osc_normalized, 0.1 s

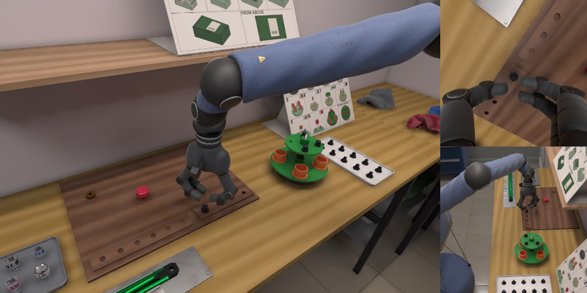R 726 78 57, 0 0 -100, 80 60 0, 18, tips 0 -21 158, 15 20 160, -15 19 160. Base. Camera 262 327 574, 71 -43 -55, -48 -87 6

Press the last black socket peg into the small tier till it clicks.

[0.001, 0.000, -0.055, 0.000, 0.000, 0.000, 0.86, 0.000, 0.006, 0.000, 0.000, -0.012, 0.001, 0.000, -0.011, 0.000, 0.000, 0.000, 0.000]
